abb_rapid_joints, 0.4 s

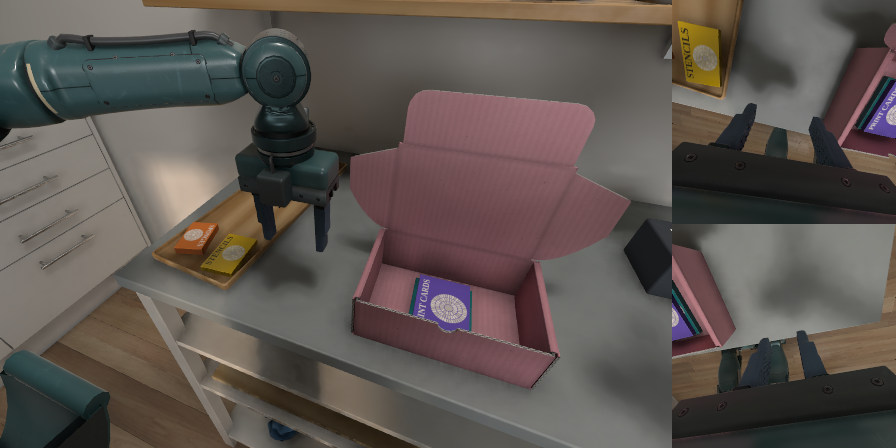R joints 132 55 -116 117 115 -89 54, 380 -236 962, -1 0 -100, 3 -100 0, 32. L joints 114 52 -100 115 107 -92 65, 397 206 936, 0 0 -100, 6 -100 0, 66. Torso joints 273. Base. Head 22 38. Camera 109 32 1214, 73 29 -62, 37 -93 0
T_ROB_R: MoveAbsJ [131.6,55.3,-116.0,116.9,114.5,-89.1,54.0], vmax, fine, tool0;
T_ROB_R: g_MoveTo 32.3;
T_ROB_L: MoveAbsJ [114.0,52.0,-100.4,115.2,106.8,-91.6,65.2], vmax, fine, tool0;
T_ROB_L: g_MoveTo 66.5;
Set_torso [273.4];
Set_base [0.0,0.0,0.0];
Set_head [21.6,38.0];

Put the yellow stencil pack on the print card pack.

T_ROB_R: MoveAbsJ [131.7,55.3,-116.0,116.9,114.5,-89.1,54.0], vmax, fine, tool0;
T_ROB_L: MoveAbsJ [112.1,67.4,-104.8,111.7,100.0,-92.6,47.5], vmax, fine, tool0;
Set_base [0.1,0.0,0.0];
Set_head [21.5,38.0];
